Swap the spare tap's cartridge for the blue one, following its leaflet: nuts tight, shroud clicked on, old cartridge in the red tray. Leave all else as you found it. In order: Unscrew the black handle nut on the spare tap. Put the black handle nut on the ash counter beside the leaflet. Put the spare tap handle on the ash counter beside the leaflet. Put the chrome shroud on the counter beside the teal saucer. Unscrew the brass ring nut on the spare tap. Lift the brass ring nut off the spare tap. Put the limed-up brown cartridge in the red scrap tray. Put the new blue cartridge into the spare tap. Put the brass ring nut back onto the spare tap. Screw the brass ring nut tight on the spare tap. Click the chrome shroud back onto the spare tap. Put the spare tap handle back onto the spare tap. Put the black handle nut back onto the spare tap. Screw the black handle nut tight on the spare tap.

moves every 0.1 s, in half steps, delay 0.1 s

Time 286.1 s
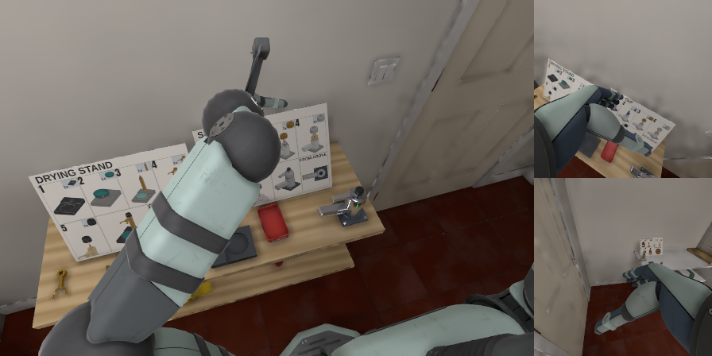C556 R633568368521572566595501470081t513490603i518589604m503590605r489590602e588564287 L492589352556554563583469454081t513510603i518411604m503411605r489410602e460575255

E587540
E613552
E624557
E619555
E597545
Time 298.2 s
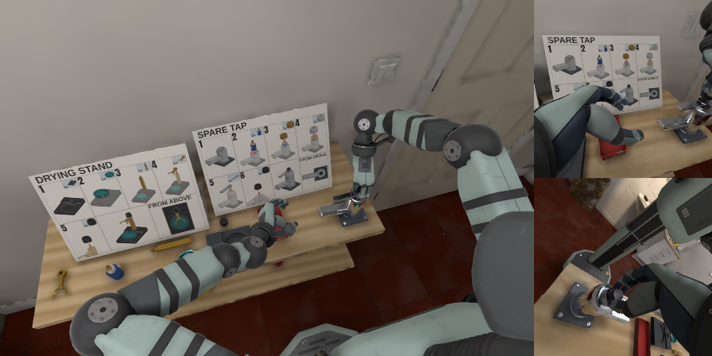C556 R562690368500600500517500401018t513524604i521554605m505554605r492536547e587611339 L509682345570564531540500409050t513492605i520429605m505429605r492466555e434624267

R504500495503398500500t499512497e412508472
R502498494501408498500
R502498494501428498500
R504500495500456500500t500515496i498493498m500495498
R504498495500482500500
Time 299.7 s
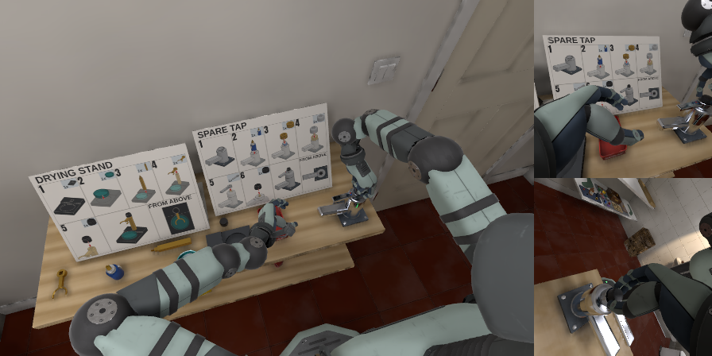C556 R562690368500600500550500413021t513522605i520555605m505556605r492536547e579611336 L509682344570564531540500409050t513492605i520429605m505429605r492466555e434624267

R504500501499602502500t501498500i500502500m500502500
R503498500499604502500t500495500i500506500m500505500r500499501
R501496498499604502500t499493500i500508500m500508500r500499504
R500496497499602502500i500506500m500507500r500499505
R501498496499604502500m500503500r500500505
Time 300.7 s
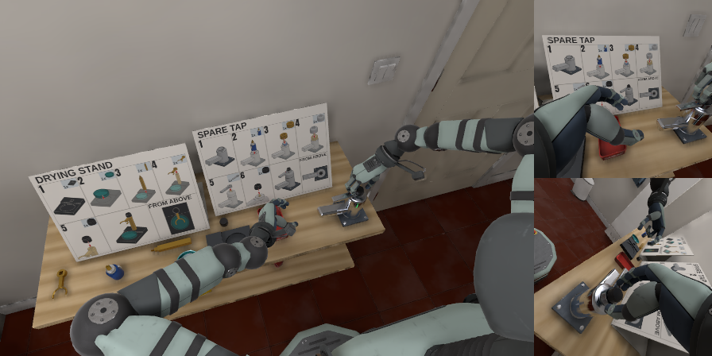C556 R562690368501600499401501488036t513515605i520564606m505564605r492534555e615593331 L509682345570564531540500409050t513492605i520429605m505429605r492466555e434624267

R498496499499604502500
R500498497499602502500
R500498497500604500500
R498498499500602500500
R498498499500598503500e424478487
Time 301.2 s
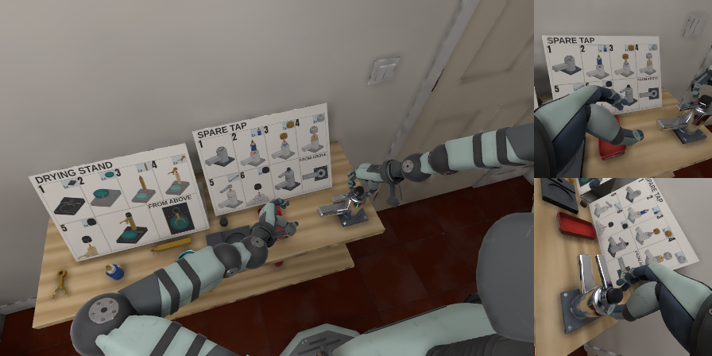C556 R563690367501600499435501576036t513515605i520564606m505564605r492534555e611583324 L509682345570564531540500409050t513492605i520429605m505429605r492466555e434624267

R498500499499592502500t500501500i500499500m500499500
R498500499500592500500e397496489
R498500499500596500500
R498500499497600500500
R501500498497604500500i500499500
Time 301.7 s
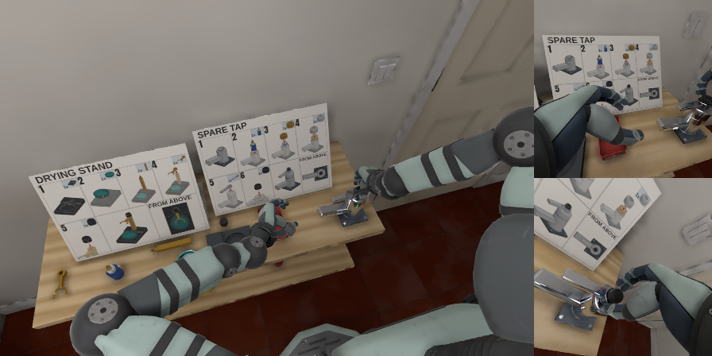C556 R562690367500600499520501598035t513515605i520563606m505563605r492534555e585583320 L509682345570564531540500409050t513492605i520429605m505429605r492466555e434624267

R501500498498604499500t500504500i500495500m500496500
R501502498498604499500t500508500i500492500m500493500
R503502500499594502500t500510500i500494500m500490500
R504500498499576502500t500505500i500494500m500495500
R504500498500552500500t500504500i500495500m500501500
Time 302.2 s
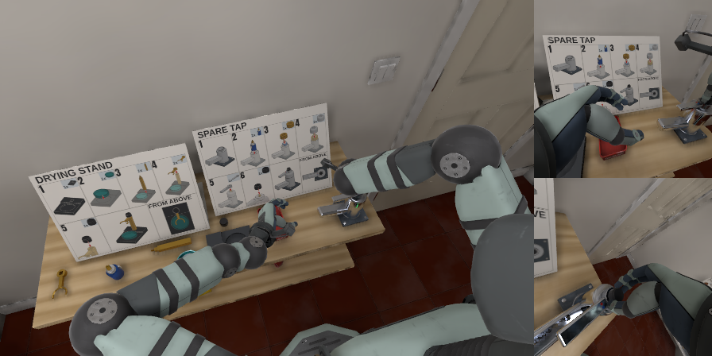C556 R562690368500600500589501545020t513523605i520556606m505556606r492534555e571593322 L509682345570564531540500409050t513492605i520429605m505429605r492466555e434624267

R502500497500526500500t500504499i499497499m500498499
R501500496500492500500t501509497i499496498m500495498r500500498
R502500497500458500500
R502498497500430500500t502509497i499495498r500500497
R501498498500408500500i499494499
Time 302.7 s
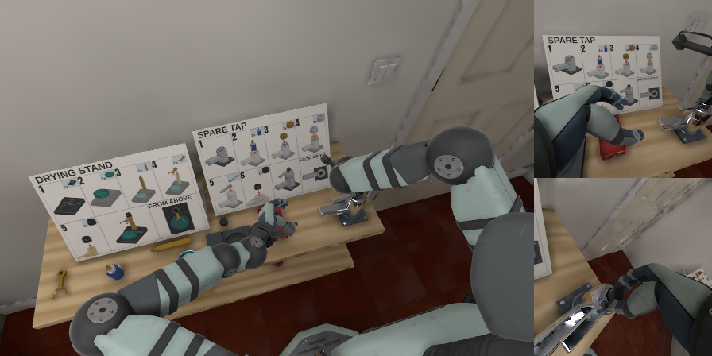C556 R562690367500600500579500561018t513524604i520555605m506555605r492534553e572590321 L509682345570564531540500409050t513492605i520429605m505429605r492466555e434624267

R501498498502398501500r500500498
R500496497502396501500t500509498r500500498
R500496497503398500500t500508498r500500498e584474512
R500498500503402500500t500509498i499493498m500495498r500500498e596484517
R500496500502406501500t500508498i499494498r500500498
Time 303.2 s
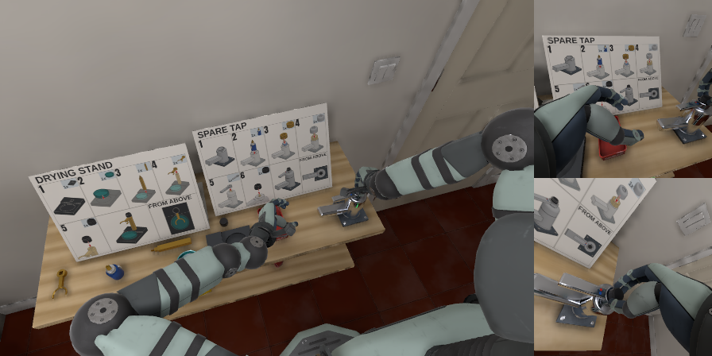C556 R562690367501600499495501600018t513524604i520554606m505555605r492534550e592581321 L509682345570564531540500409050t513492605i520429605m505429605r492466555e434624267

R501496498502408501500r500501498
R500496500503408500500m500496499
R500496500503402500500r500501499
R500496500503396500500t501510497r500501499
R500496500503394500500t501512497
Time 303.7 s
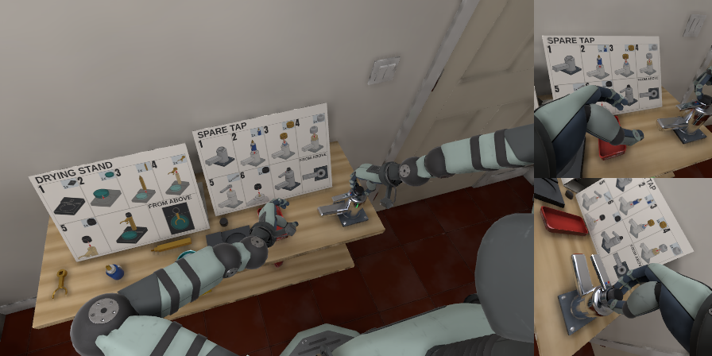C556 R562690367501600500418501557018t514523604i520554605m505554605r492535548e618587326 L509682345570564531540500409050t513492605i520429605m505429605r492466555e434624267

R500496500503392500500t500513496i499494498m500495498
R500496500503394500500t499514496
R500498500501394498500i498493498
R500498500501394498500
R500496500501392498500t498512496i498492498
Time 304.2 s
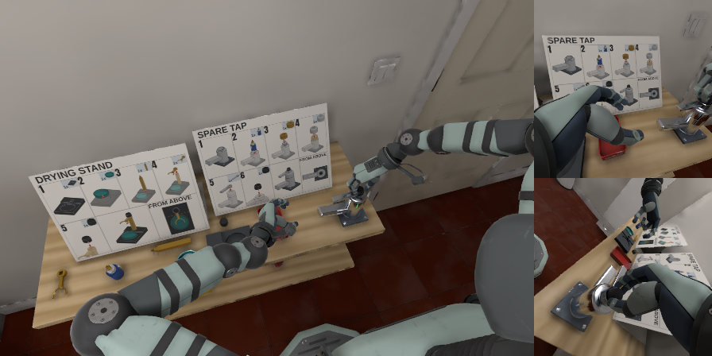C556 R562690368500600500408500461017t515525604i520555605m505555605r492536547e614596334 L509682345570564531540500409050t513492605i520429605m505429605r492466555e434624267

R501498498501394498500
R501498498502394497500
R501498498502394497500
R501498498501394496500
R501498498501394496500
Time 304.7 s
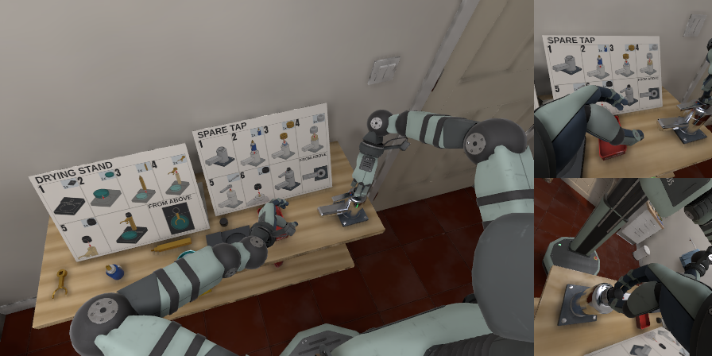C556 R562690368499600500484500401017t513526604i520556606m505556606r492536547e595607339 L509682345570564531540500409050t513492605i520429605m505429605r492466555e434624267

R502500497502394497500
R502500497502394497500m500492497
R502498497502398497500
R502498497501414498500t502509498i499494498m500494498
R502498497501436498500t502511497i499493498e432508467
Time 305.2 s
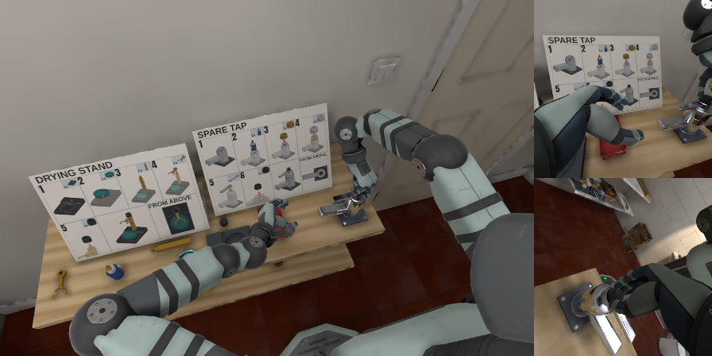C556 R562690368499600500570501429018t512524604i520554605m505555605r492536547e572611333 L509682345570564531540500409050t513492605i520429605m505429605r492466555e434624267

R504498498501466498500t501508498i499495498m500496498
R504498498500490500500t501510497
Rt500509498
Rm500496499
Rt500506498i500496499m500497499
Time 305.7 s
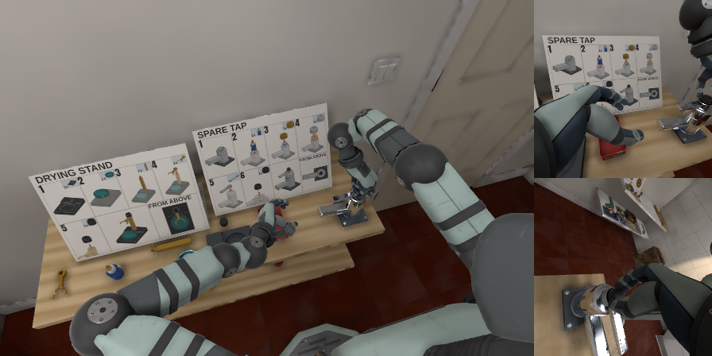C556 R562690368499600500580500441018t512524604i520554605m505555605r492536547e567612330 L509682345570564531540500409050t513492605i520429605m505429605r492466555e434624267

R504498498501504498500t501502500i500499500m500499500
R504498498500512500500t501500500i500501500m500501500
R504500498500534500500t501499500
R504500498500558500500i500501500m500501500
R502500497499580502500t501499500i500501500m500501500
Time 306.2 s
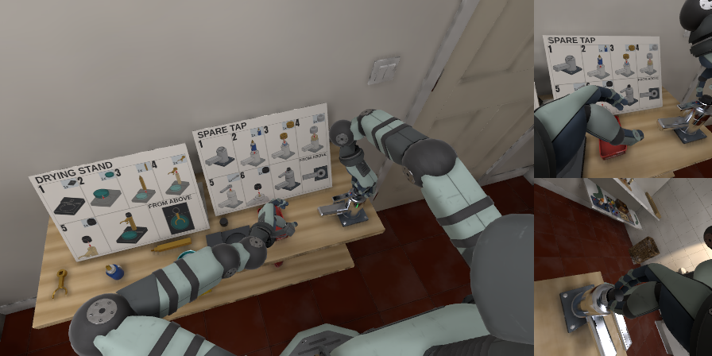C556 R562690368500600500563500422022t512522604i520556605m505557605r492536547e575611334 L509682345570564531540500409050t513492605i520429605m505429605r492466555e434624267

R502500497499596502500t500497500i500503500m500503500
R502498497500602500500t500493500i500507500m500507499r500499503
R502498497500604500500r500499504
R501498496500602503500m500504500r500499505
R500498497500604503500r500499505
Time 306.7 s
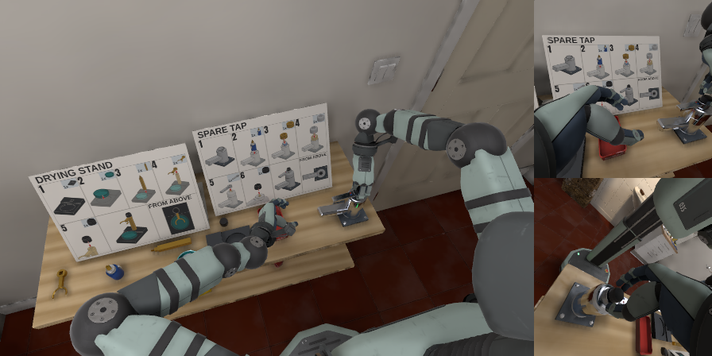C556 R562690368500600500472500404035t513516604i520563605m505564605r492535551e597606339 L509682345570564531540500409050t513492605i520429605m505429605r492466555e434624267

R501498498499604502500
R501498498499602502500
R501498498499602502500r500500501
R500496497499602502500r500500501e562462472
R500496497500602503500
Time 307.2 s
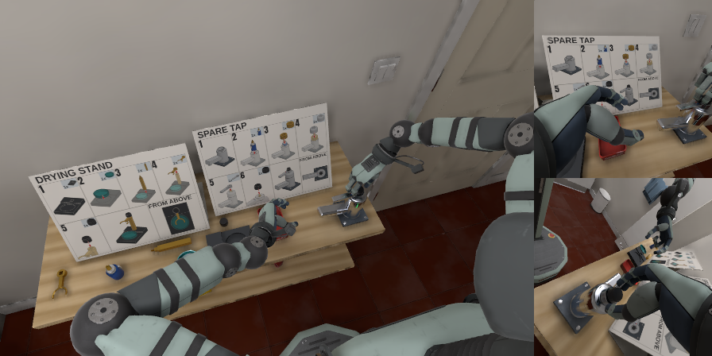C556 R562690368501600499404501471036t513515604i520563605m505564605r492534555e614595333 L509682345570564531540500409050t513492605i520429605m505429605r492466555e434624267

R500498497500604503500
R501498498499604502500
R501498498499602502500
R498498499500604500500
R498498499500600500500
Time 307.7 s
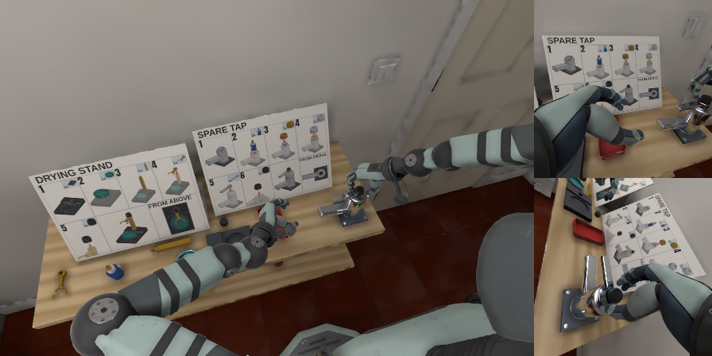C556 R563690367500600499423501564036t513515604i520563605m505564605r492534555e617586325 L509682345570565531540500409050t513492605i520429605m505429605r492466555e434624267

R498498499499596502500e425478489
R497500498499592502500m500499500
R498500499500590500500e398496491
R500500497498592499500
R501500498497598500500
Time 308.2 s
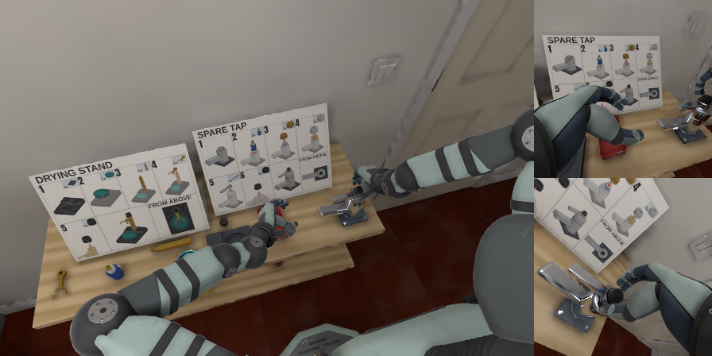C556 R562690367500600499502501600035t513515604i520563605m505563605r492534555e593582322 L509682345570564531540500409050t513492605i520429605m505429605r492466555e434624267

R500500500499602502500
R501502498498604499500t500504500i500497500m500497500
R501502498498604499500t500507500i500493500m500493500
R501500498499592502500t500510500i500490500m500490500
R504500498499576502500t500502500i500499500m500499500
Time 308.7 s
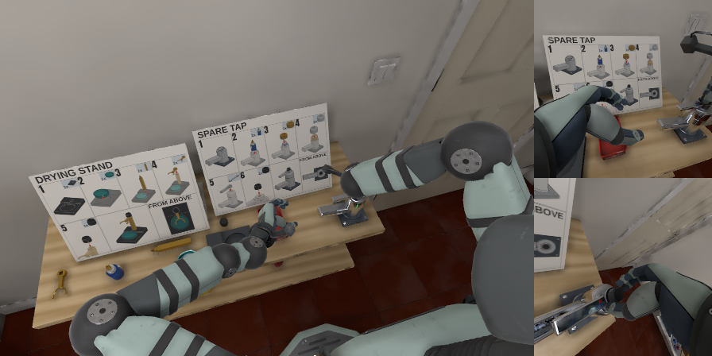C556 R562689367500600500582500557023t513521604i520557605m505557605r492534555e573591322 L509682345570564531540500409050t513492605i520429605m505429605r492466555e434624267

R504500498498552499500t500506499i499498499m500498499r500500499
R502500497498526499500t501510497i499496499m500496498r500500497
R502500497500492500500t501513497i499494499m500494498
R504498498502458501500t501512497i499494499m500494498
R503498500502430501500i499493498m500494498r500500498
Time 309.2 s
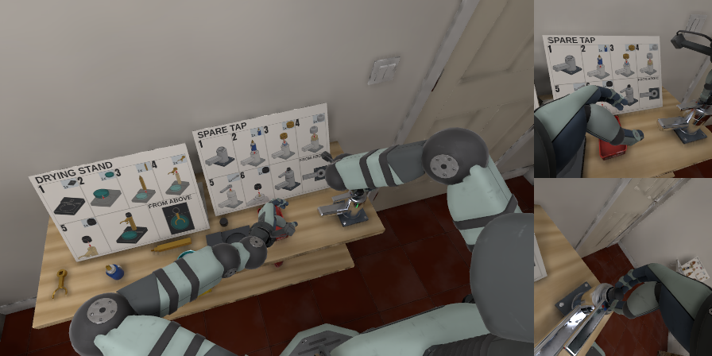C556 R562690367500600500588500548019t513524604i519556605m505555604r492534553e572593323 L509682345570564531540500409050t513492605i520429605m505429605r492466555e434624267

R501498498502410501500t501512496m500494498r500500498
R501498498502398501500t501510497i500494499m500495499r500500498
R500498500503394500500t501509498i500495499m500496499r500500498e570466504
R498496499503396500500t501510498i500494499m500495499r500500498
R500498500502396501500t500509498i499495499m500495499r500500498e598482511
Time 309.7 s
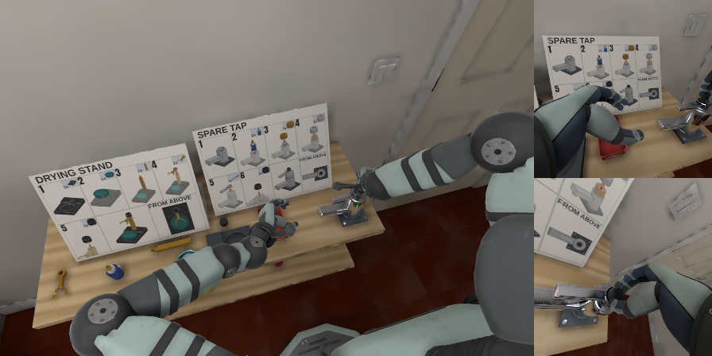C556 R563690367501600499513500599019t513524604i520556605m505555605r492534550e589583322 L509682345570564531540500408050t513492605i520429605m505429605r492466555e434624267

R500498500502400501500t500508498m500496499r500501498e590488504
R498496499503406500500t501509498
R498496499503406500500t501510497m500496498
R500496500503400500500
R500496500503396500500t501511497r500501499
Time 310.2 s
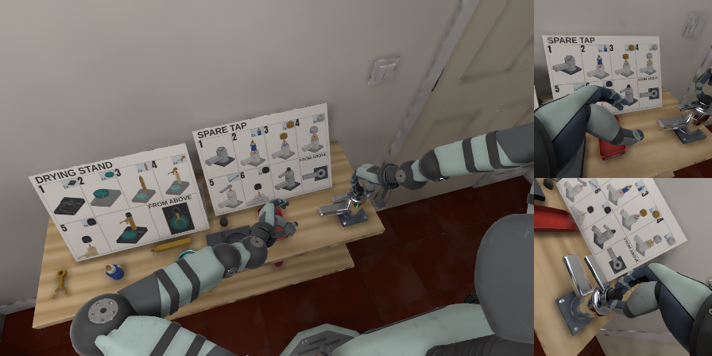C556 R563690367501600499428501569019t513523604i519555605m505554605r492535548e614584325 L509682345570564531540500409050t513492605i520429605m505429605r492466555e434624267

R498496499503394500500t501512496i500495498m500496498
R498498499503394500500t500514496i500494498m500495498
R498498499501392498500
R498498499501394498500
R500498497501394498500t499513496i499493498
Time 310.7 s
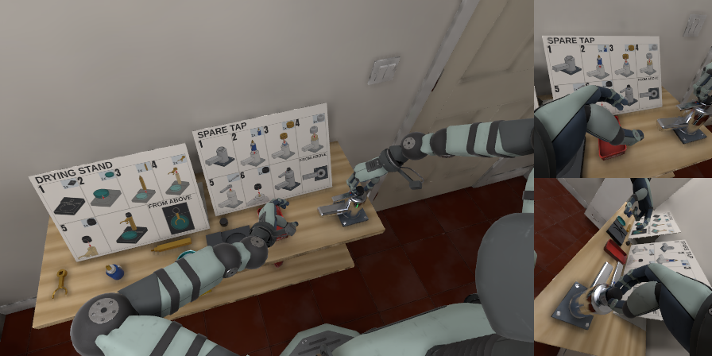C556 R562690368500600500403500476018t513524604i520555605m506554605r492536547e614594332 L509682345570564531540500409050t513492605i520429605m505429605r492466555e434624267

R500498497501394498500
R500498497501394498500
R500498497501394498500
R502498497501396498500
R502500497501396498500
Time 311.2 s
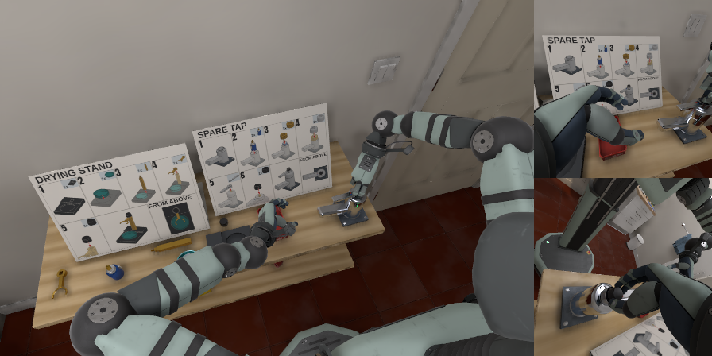C556 R562689368499600500468500405018t512525604i520556605m506555605r492536547e598606339 L509682345570564531540500409050t513492605i520429605m505429605r492466555e434624267

R502500497502396497500t501510497i499493498
R502498497502396497500t501507499i499495499m499495499
R502500497501396498500t501509498i499494499m499495498
R504500498501402498500t501508498i499495499
R504500498501418498500e422508467
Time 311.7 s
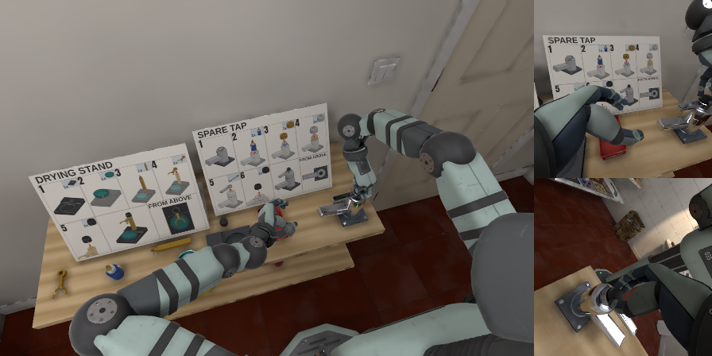C556 R562689368500600500562500421018t512524604i520555605m505555605r492536547e576612335 L509682344570564531540500409050t513492605i520429605m505429605r492466555e434624267

R504500498500442500500t501510497
R504498498500472500500t501512496i500494498
Rt501513496i500493498m500495498
hold
Ri499493498
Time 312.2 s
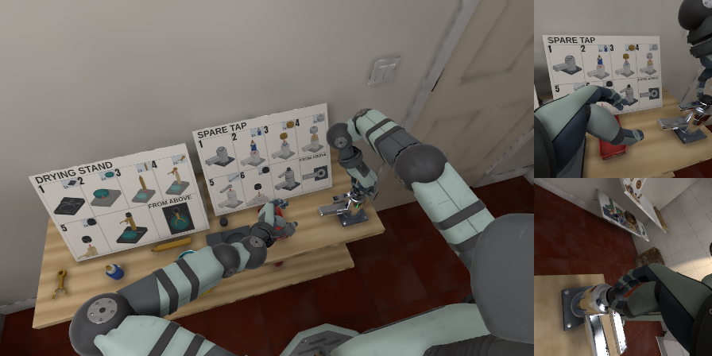C556 R562689368500600500581500441018t512525604i520555605m505555605r492536547e567613331 L509682345570564531540500409050t513492605i520429605m505429605r492466555e434624267

R505500496502504501500t501507498i499496499m500496499
R505500496502506501500t500501500i500499500m500499500
R504500498500516500500t500499500i500501500m500501500
R504500498500540500500
R504502498500564500500i500501500m500501500
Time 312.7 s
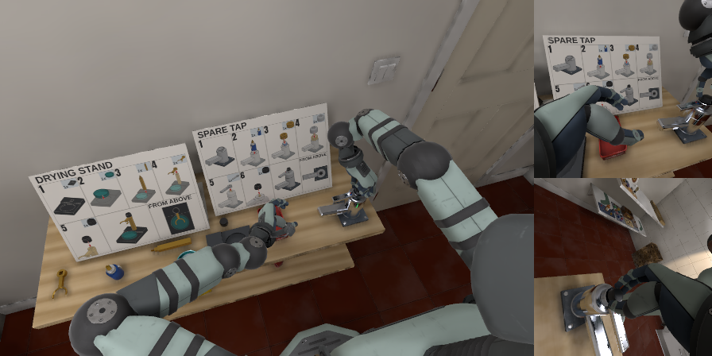C556 R562689368500600500571500429021t511522604i520556605m505557605r492536547e572612333 L509682344570564531540500409050t513492605i520429605m505429605r492466555e434624267

R504502498499584502500t501499500i500502500m500501500
R504500498499598502500t500496500i500504500m500504500
R502498497499604502500t501493500i500507500m500507500r500499503
R501498496500604503500i500505500r500498505
R502496497502602501500r500498506
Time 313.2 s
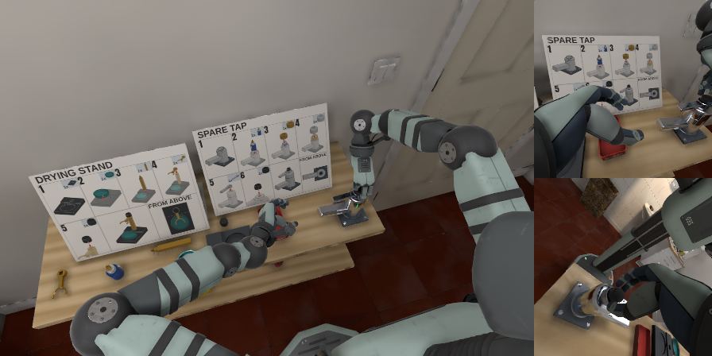C556 R562690368500600500488500401033t512517604i520563605m505563605r492535549e593608339 L509682345570564531540500409050t513492605i520429605m505429605r492466555e434624267

R502496497499602502500m501501500r500499505
R501498498499602502500t500499500r500500504
R501498498499604502500
R500498497499602502500e562460475
R500498497499604502500
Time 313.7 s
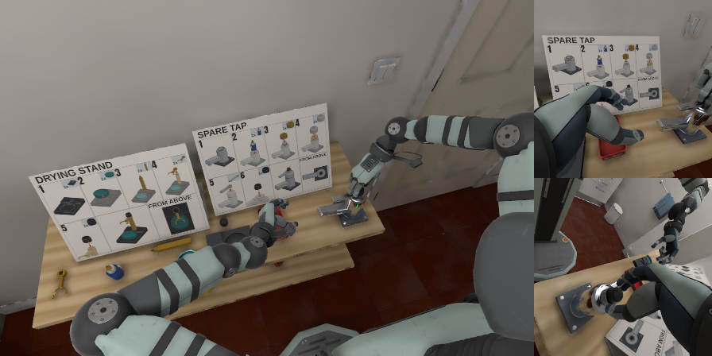C556 R562690368501600500410501456035t512516604i520563605m506564605r492534555e611596334 L509682345570564531540500409050t513492605i520429605m505429605r492466555e434624267

R501496498500602503500
R501496498500602503500
R498498499499602502500
R498498499499604502500
R498498499500604500500
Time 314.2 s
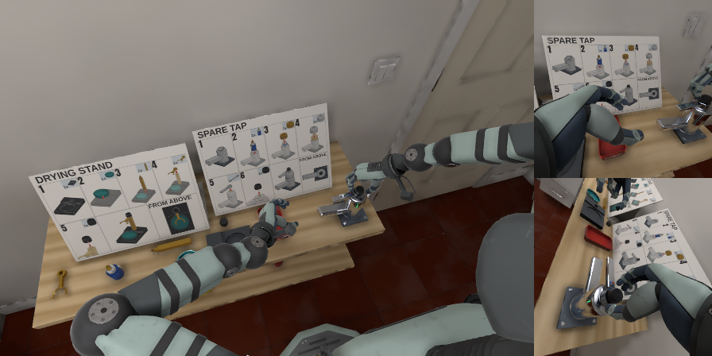C556 R562690367500600499414500551035t512515604i520563605m506564605r492534555e618587326 L509682345570564531540500409050t513492605i520429605m505429605r492466555e434624267

R500498497500600500500
R500498497499594502500e420480489
R498500499499592502500m500499500e409490490
R498500499497594500500e393500490
R498500499497598500500
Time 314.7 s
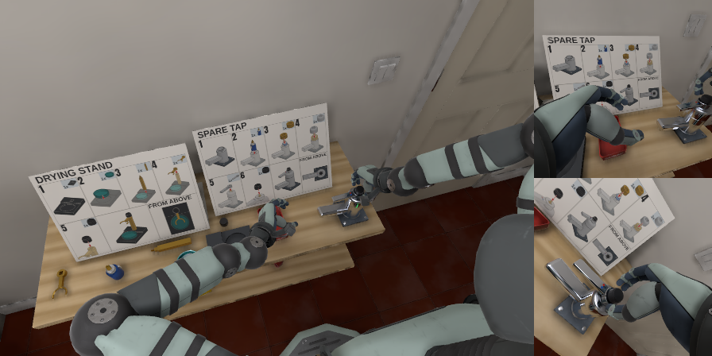C556 R563690367500600499488501599035t512515604i520563605m506563605r492534555e596581322 L509682345570564531540500409050t513492605i520429605m505429605r492466555e434624267

R498500499500602500500
R501502498498604499500t500501500i500499500m500499500
R501502498498604499500t500504500i500495500m500495500
R503500500498604499500t500508500i500492500m500492500
R504500498499588502500t500510500i500490500m500493500
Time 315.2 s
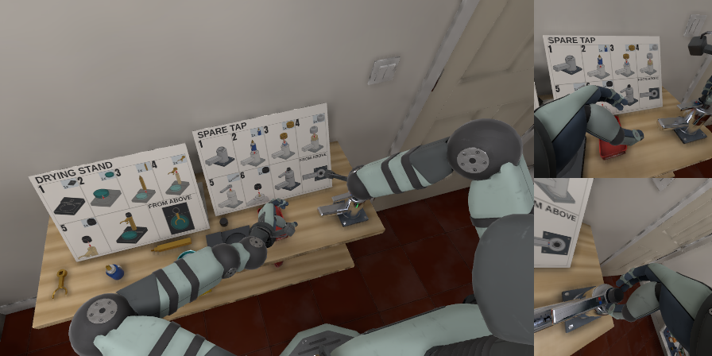C556 R562689367500600500576500565027t512519604i520559605m506559605r492534555e573589321 L509682345570564531540500409050t513492605i520429605m505429605r492466555e434624267

R502502497499568502500t500504500i500495500m500495500
R502500497500542500500t500499500
R502500497500520500500t501504499m499497499
Rt502510498i499496499m499495498r500500498
Rt502513496i499494498m499493497
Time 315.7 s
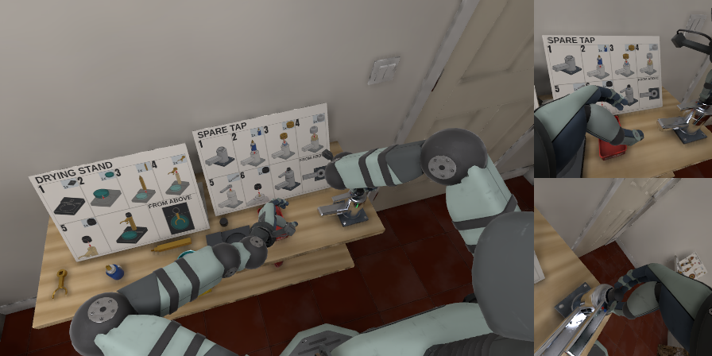C556 R562690367500600500594500534019t512523604i520554605m505555605r492534555e570594323 L509682345570564531540500409050t513492605i520429605m505429605r492466555e434624267

Rr500500497
Rt501513496i498492497m500492497
R504498498500498500500i498492498r500500498
R502498497500476500500t500512497r500500498
R501498498500448500500r500500498
R501498498502422501500
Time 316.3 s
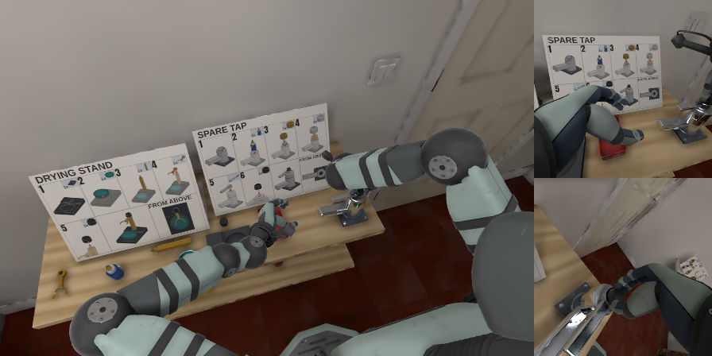C556 R562690367500600500589500546018t513524604i520554605m505554605r492534551e571592322 L509682345570564531540500409050t513492605i520429605m505429605r492466555e434624267

R501498496502404501500m500493498r500500498
R501498496502398501500e560464498
R500498497502396501500
R500498497502394501500m500492497r500501499
R500498497503394500500e592482508
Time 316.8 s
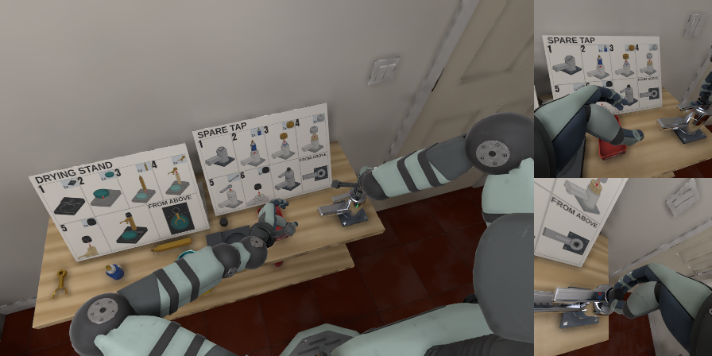C556 R562690367500600499517501599018t512524604i520554605m505555606r492534549e589582321 L509682345570564531540500409050t513492605i520429605m505429605r492466555e434624267

R501498498503400500500e586492506
R501496498503406500500t500512497r500501499
R501496498503404500500
R502498501502398501500
R502498501503396500500
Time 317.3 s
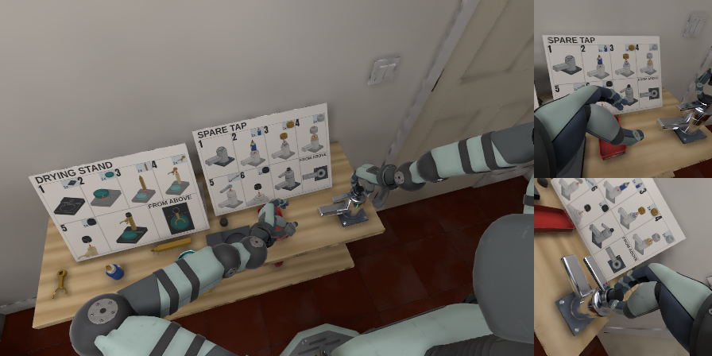C556 R562690367501600499430501572018t511523604i519553605m505554605r492536547e614584325 L509682345570564531540500409050t513492605i520429605m505429605r492466555e434624267

R500498500503394500500
R500498500501394498500
R502498501503394500500
R502498501503394500500
R502498501501392498500
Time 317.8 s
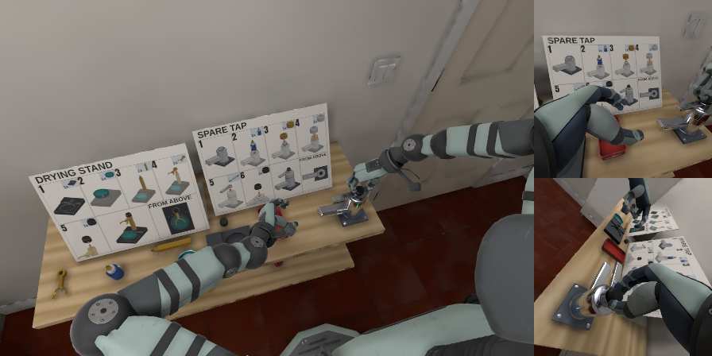C556 R562690367500600500402500480018t512523604i520553605m505554605r492536547e613595333 L509682345570564531540500409050t513492605i520429605m505429605r492466555e434624267

R502500501502394497500
R500500500502394497500
R501500498501396498500
R501500498501396498500
R500502500502396497500
